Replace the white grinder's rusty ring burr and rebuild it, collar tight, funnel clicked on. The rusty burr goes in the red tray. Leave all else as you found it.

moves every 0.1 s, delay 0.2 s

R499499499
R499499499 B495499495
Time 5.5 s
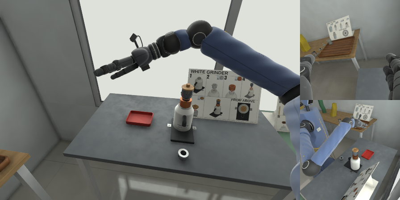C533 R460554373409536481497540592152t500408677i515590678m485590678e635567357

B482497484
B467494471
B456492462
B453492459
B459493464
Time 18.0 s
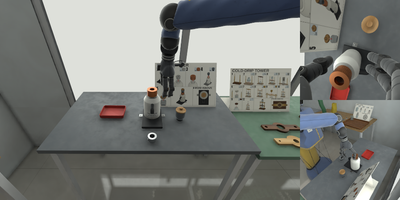C533 R518595420499598520507520402076t500450677i515548678m485548678e615494350

R471492508490539503500e455490511
R475501506492535502500e462499513
R484511503495524500500
R494519501498510500500
R499522499
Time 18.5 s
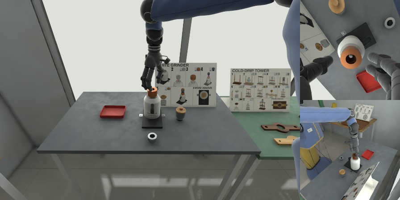C533 R504592424500600502439501421076t500450677i515548678m485548678e591486356

R500520498500500501500
R499513498
R499505499
hold
hold
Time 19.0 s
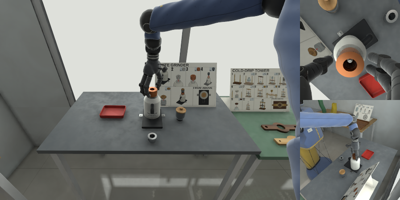C533 R503602424500600500436500424076t500450677i515548678m485548678e590493360

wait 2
Rt500505500i500495500m500495500
R500499499500499499500t500512500i500488500m500488500
Rt500512500i500488500m500488500
R499498498t500512500i500488500m500488500
R499498498500499500500t500503500i500498500m500498500
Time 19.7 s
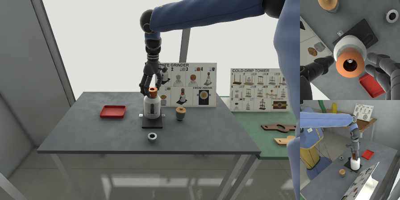C533 R503602425500600500436500423062t500457677i515542678m485542678e590493360

R500498498500497500500t500513497i500492498m500492498
R500498499500489500500t500524492i500484496m500483495e498497499
R499498499500479500500t500533488i500477493m500476493e495492497
R498498498501466500500t500531489e491486494
R498498498501456500500t500532488i500476493m500474492
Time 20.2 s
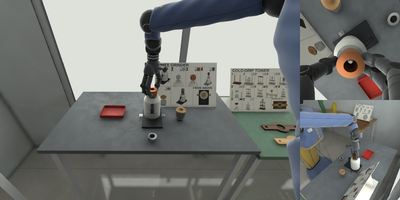C533 R503602425500600500446500416048t500464676i515534677m485535678e589490359

R498497498501451500500m500475493e491487494
R499497498501450500500
R499497497501450500500
R499497497501450500500e489486494
R499497497501449500500
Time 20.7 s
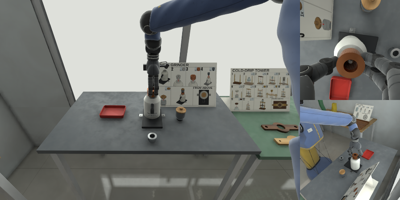C533 R503602425500600500517500401047t500464676i515534677m485535678e586483355

R499497497501448500500
R499496497501448500500
R499496496501448500500e486485492
R499496496501448500500e485484491
R500496497501450500500e488488492
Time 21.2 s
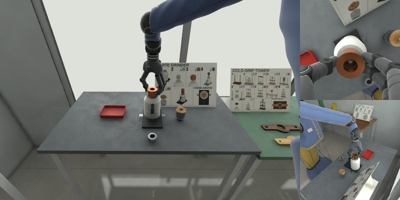C533 R503602425500600500594500465047t500464676i515533677m485534678e578474350

R500496497500451501500e494495497
R500495497500452501500e499500500
R501495497500452500500e501502502
R501495497501464500500e501503502
R500495497500484500500
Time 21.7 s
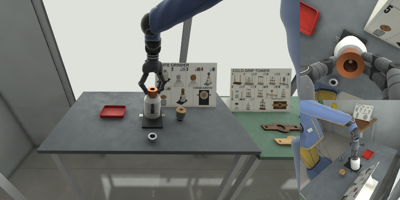C533 R503602424500600500589500546047t500464676i515533677m485534678e575470347

hold
R501496498500500501500
hold
R500498498500500500500
hold
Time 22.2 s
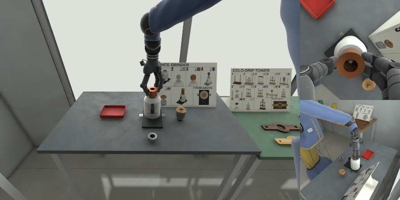C533 R503602424500600500570500572047t500464676i515534677m485534678e575469347

hold
hold
hold
R499498499500500500500
hold
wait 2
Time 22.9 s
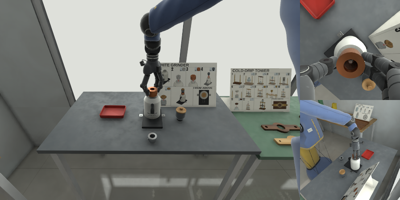C533 R503602424500600500570500572047t500465676i515534677m485535678e575470347

R500497498t500522494i500484497m500483496e504506504
R501496498500501501500t500505499i500496499m500496499e508508505
R501495498t500499500i500501500m500501500e509509506
R500496497499503500500t500498500i500502500m500502500e509512508
R500496497499511500500t500497500i500503500m500503500e510516511
R499498498500521500500t500496500i500505500m500505500
